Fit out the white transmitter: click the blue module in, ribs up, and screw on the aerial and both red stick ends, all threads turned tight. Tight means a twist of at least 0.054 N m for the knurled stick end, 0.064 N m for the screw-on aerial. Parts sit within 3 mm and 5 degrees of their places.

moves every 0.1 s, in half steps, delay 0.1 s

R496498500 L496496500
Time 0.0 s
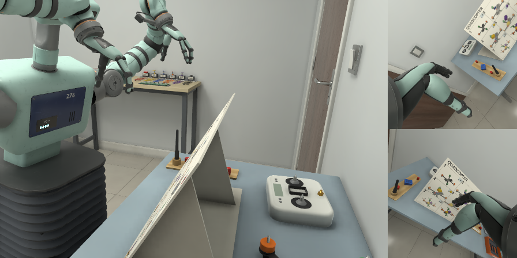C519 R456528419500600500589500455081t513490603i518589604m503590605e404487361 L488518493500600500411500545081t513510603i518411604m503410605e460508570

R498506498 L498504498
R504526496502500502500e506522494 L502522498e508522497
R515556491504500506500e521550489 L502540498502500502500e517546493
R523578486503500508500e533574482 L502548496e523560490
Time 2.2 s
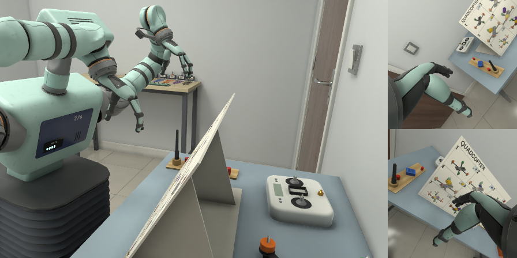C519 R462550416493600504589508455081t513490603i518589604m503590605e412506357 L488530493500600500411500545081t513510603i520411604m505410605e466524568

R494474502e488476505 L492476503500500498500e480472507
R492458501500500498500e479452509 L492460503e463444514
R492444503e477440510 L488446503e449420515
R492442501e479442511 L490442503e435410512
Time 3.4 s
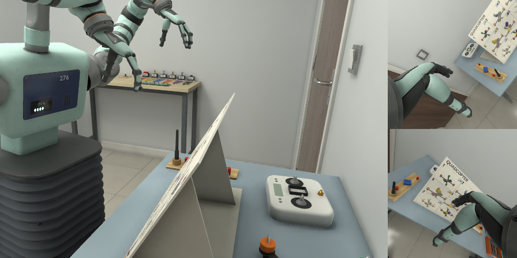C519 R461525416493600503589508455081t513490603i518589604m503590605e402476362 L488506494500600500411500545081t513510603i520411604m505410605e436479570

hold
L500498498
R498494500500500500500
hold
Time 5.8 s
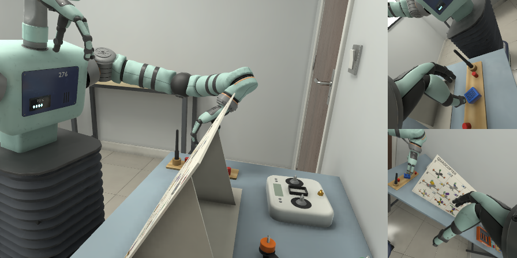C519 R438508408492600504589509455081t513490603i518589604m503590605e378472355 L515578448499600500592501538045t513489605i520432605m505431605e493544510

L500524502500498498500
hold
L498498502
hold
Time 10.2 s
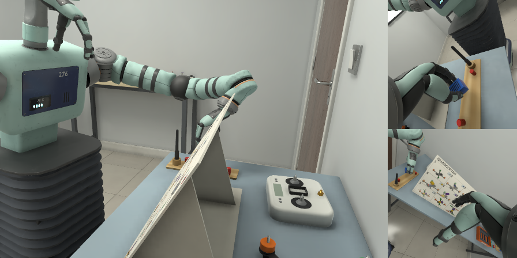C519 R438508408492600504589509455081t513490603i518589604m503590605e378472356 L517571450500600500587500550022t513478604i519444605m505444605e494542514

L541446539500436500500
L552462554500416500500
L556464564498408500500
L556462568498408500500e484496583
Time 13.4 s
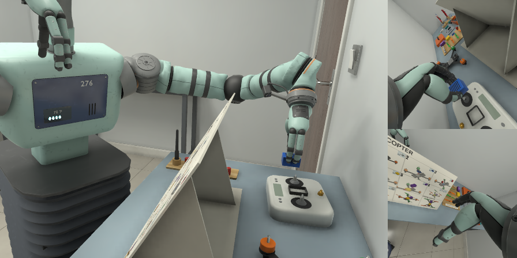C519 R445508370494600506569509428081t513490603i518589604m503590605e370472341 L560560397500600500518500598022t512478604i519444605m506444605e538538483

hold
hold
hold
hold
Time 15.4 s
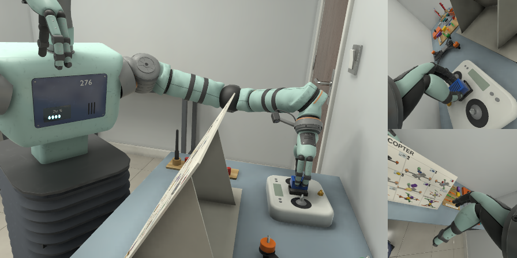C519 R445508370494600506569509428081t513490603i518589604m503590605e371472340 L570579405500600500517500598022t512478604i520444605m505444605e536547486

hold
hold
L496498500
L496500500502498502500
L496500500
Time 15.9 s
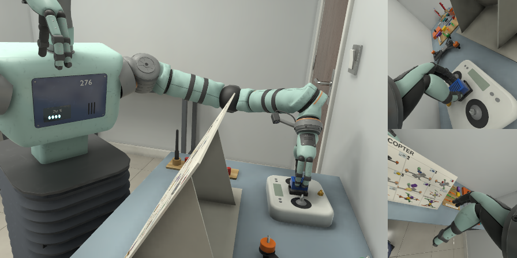C519 R445508370494600506569509428081t513490603i518589604m503590605e371472340 L570580404499600501517499599022t512478604i520444605m505444605e536548485

hold
L498498500
hold
L498496500
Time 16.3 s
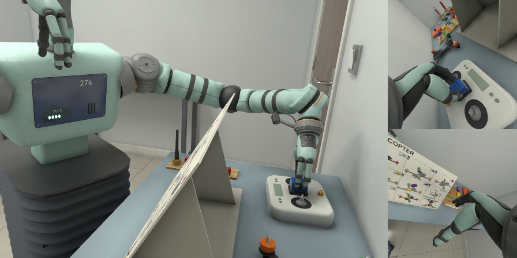C519 R445508370494600506569509428081t513490603i518589604m503590605e371472340 L570580404499600501517499599022t512478604i520444605m505444605e536548485

hold
Lt504472489i498515495m500515494
L496500500t505464482i498519493m499519491
L498506502t505463482i498520493
L498510502t505462481i497521492m499520490
L498514502
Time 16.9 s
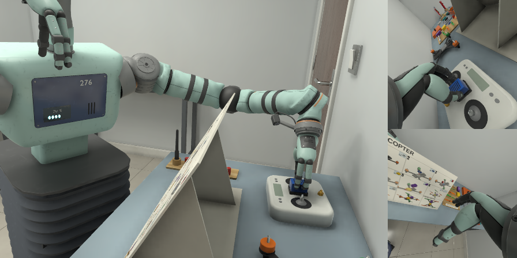C519 R445508370494600506569509428081t513490603i518589604m503590605e371472340 L570581404499600501517499599021t513478604i521444605m503444605e536548485

L498520502
L500524502m503519491
L502530502
L502530502
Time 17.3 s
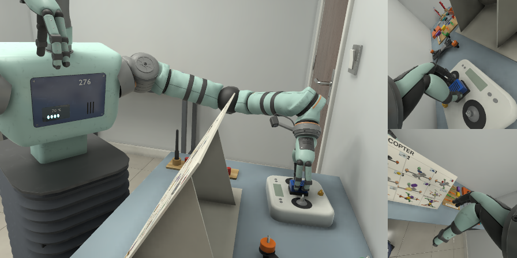C519 R444508370494600506569508428081t513490603i518589604m503590605e371472340 L570582404500600500517500599021t512478604i518444605m503445604e535549485

L502520502
L500506502
L500500502
L500494504500500502500
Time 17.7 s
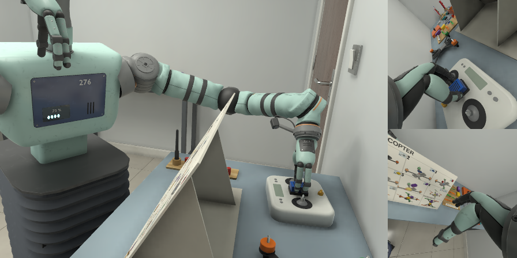C519 R445508370494600506569509428081t513490603i518589604m503590605e371472340 L570583404499600501517499599021t513478604i518444605m504445604e535549485

L498494504
L498494502
hold
hold
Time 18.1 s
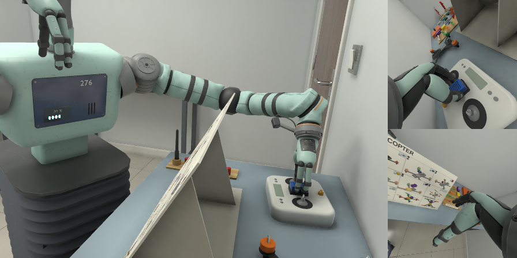C519 R445508370494600506569509428081t513490603i518589604m503590605e371472340 L570582404498600501517500599021t513478604i518444605m504445605e535549485

Lt503469487i499516495m501515494
Lt501489497i500506498m500505498
Lt500501500i500499500m499500500
Lt500501500m499499500
Lt500501500i499498500m500498500
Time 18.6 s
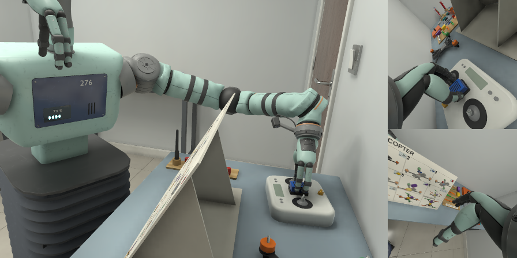C519 R445508370494600506569509428081t513490603i518589604m503590605e371472340 L570582404498600500517500599025t513481605i519442605m503443605e535549485

Lt500501500i500498500m500498500
L498496502t500506500i500494500m500495500
Lt500509500i501491500m501491500
Lt500506500i501494500m501493500
Lm501496500
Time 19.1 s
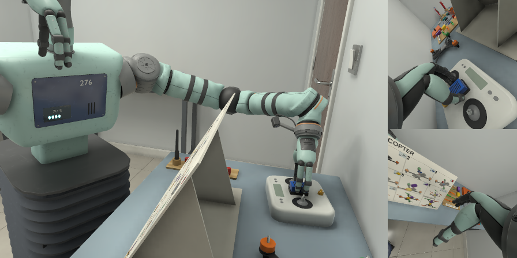C519 R445508370494600506569509428081t513490603i518589604m503590605e371472340 L570582404498600500517500599039t513487605i519435606m504436605e535549485

Li501500500m501499500
hold
Lt500499500
hold
L498492500
L496476500
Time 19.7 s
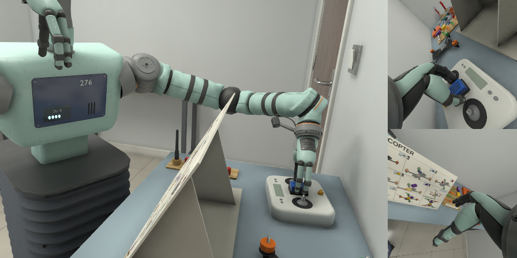C519 R445508370494600506569509428081t513490603i518589604m503590605e371472340 L570581404498600501517500599041t513488605i520434606m505434605e535549485

L496460502500498500500
L494444500500494504500
L488434497501490508500t500497500i500503500m500503500
L476444496501476518500t500495500i500505500m500505500
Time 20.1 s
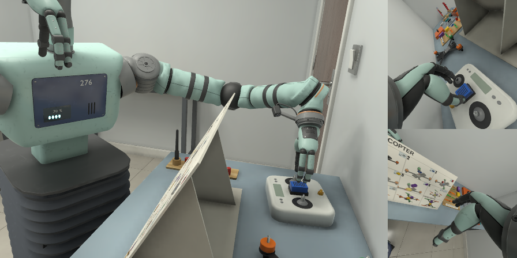C519 R445508370494600506569509428081t513490603i518589604m503590605e371472340 L568570404494600501510500600038t513486605i520435606m505435605e537543485

L468460496500462528500t500495500i500505500m500505500
L458468493498452536500t500496499i500502499m500502499
L456472493495448538500t501483496i499508498m500508498
L464478496494460530500t500497500i500502500m500502500
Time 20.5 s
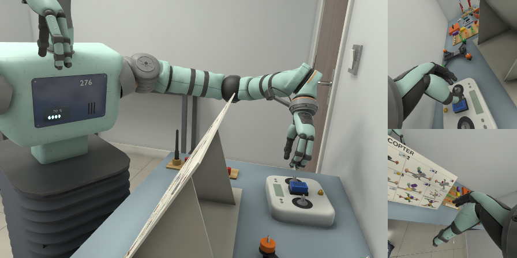C519 R445508370494600506569509428081t513490603i518589604m503590605e371472340 L560563402469595492475500597021t514475603i519442604m505442604e537539491

L476484498495474518500t501487497i499508499m500507498
L488492499497488510500t499507501i501498501m500498501
hold
hold
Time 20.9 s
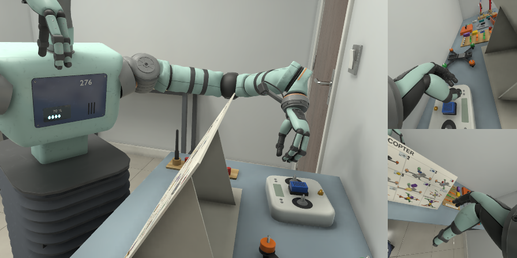C519 R445508370494600506569509428081t513490603i518589604m503590605e371472340 L557562402464593488467499594022t513477604i520442605m505442605e536538494

Li500498500
Lm500499500 B500500501
B497497507
B492493520
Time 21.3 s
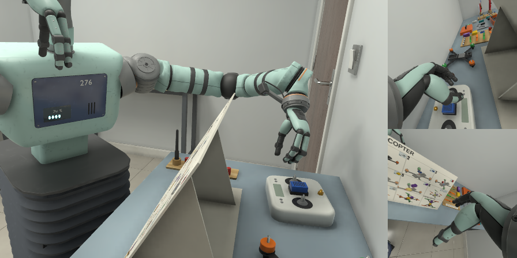C519 R445508370494600506569509428081t513490603i518589604m503590605e371472340 L558563403464593488466499594028t512481604i520441605m505440605e535538495

B486488534
B481484546
B477480557
B474477565
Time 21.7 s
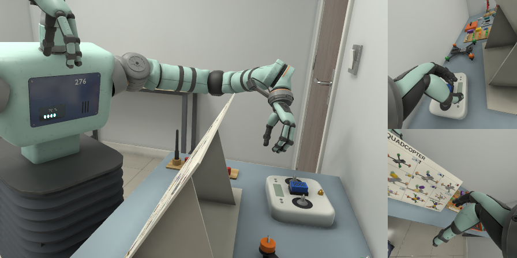C519 R445508379493600505580508440081t513490603i518589604m503590605e376472338 L551562429467593482452500588028t512481604i520441605m505440605e518538514

B472475570
B471475572
B472475571
B473476567
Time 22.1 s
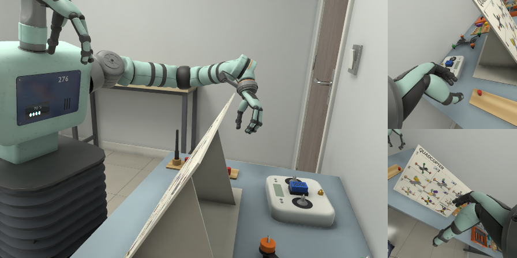C519 R444508391492600504591509459081t513490603i518589604m503590605e386472335 L536562462472593475434500575028t512481604i520441605m505440605e486538537

B476479560
B480483551
B484486540
B489491526
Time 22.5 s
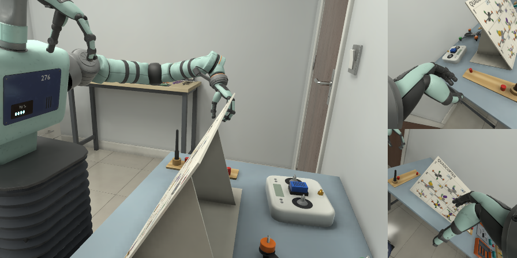C519 R442508398492600503596509473081t513490603i518589604m503590605e393472335 L523562482475593471424500565028t512481604i520441605m505440605e460539550

B495496512
hold
hold
hold
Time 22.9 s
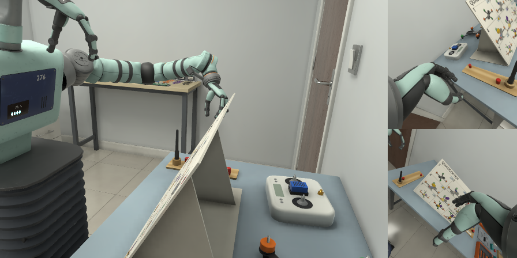C519 R442508398492600502596509474081t513490603i518589604m503590605e394472335 L522563484475593471423499564028t512481604i520441605m505440605e456539551

hold
hold
hold
hold
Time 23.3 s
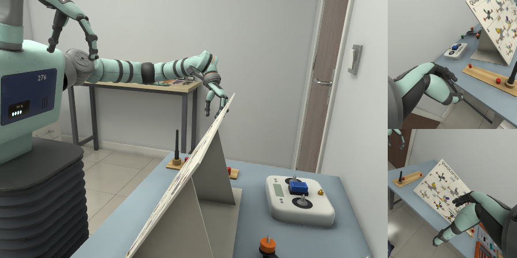C519 R441508398492600502596508474081t513490603i518589604m503590605e394472335 L522562484476593471423500564028t512481604i520441605m505440605e456538552

hold
L485494487
L470492470
L451488451
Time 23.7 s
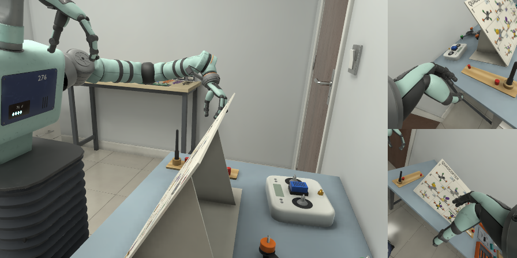C519 R442508398492600502596509474081t513490603i518589604m503590605e394472335 L519562480476593471423499564028t512481604i520441605m505440605e455538552

L436486434500502500500
L429484427
L429484425
L433486429498502500500
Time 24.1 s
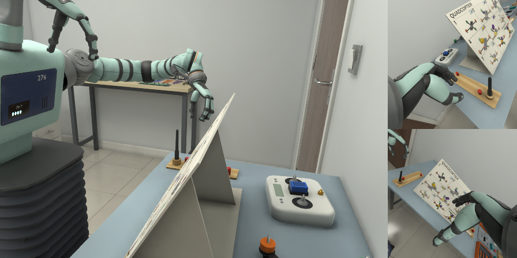C519 R442508398492600502596509474081t513490603i518589604m503590605e394472335 L503559463476593472424500564028t512481604i520441605m505440605e456536552

L436488434
L449496448500502500500
L466504466
L481512483
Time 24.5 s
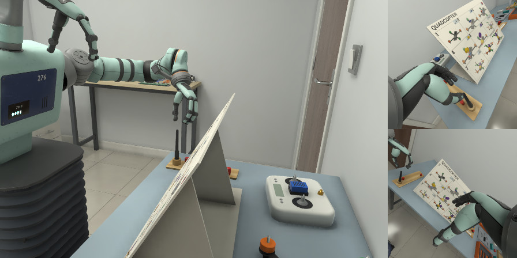C519 R442508398492600502596509474081t513490603i518589604m503590605e394472335 L494559454476593472424500565028t512481604i520441605m505440605e459536548

L492518495
L498512500
hold
hold
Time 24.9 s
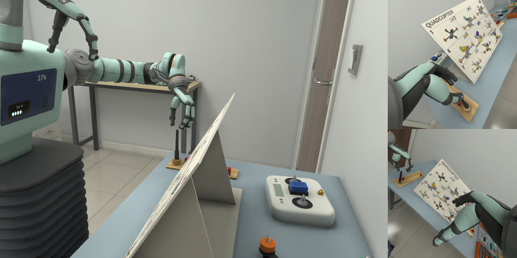C519 R442508398492600502596509474081t513490603i518589604m503590605e394472335 L493562453475593472424500565028t512481604i520441605m505440605e459538548

hold
L497510508
L497526514
L497544510
L498560504
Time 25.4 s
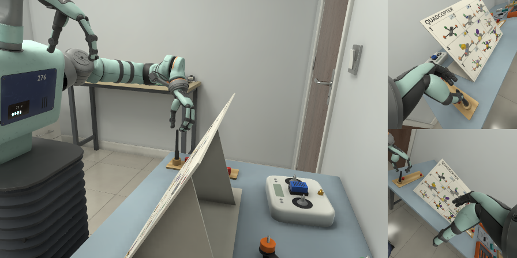C519 R442508398492600502596509474081t513490603i518589604m503590605e394472335 L493568455475593472424500565028t512481604i520441605m505440605e457541550

L498568502
L498566500e488550495
L498554500
L498540500
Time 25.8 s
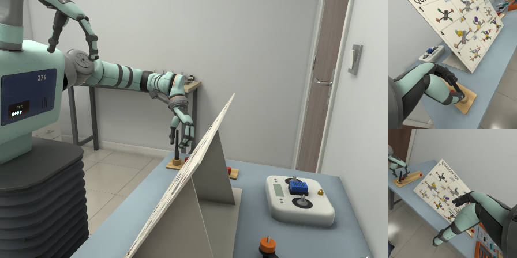C519 R442508398492600502596509474081t513490603i518589604m503590605e394472335 L493581455475593472424500565028t512481604i520441605m505440605e455550549

L498528500
L496518500
L496508500
hold
